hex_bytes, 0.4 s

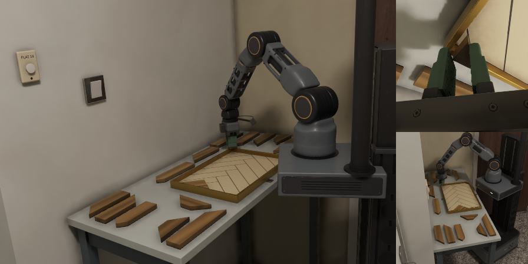R 112 547 1740, 0 100 0, 17 0 -99, 20. Base. Camera 602, -2 27 96, 100 7 0

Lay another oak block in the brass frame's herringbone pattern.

8057CF887800800800E42800800800
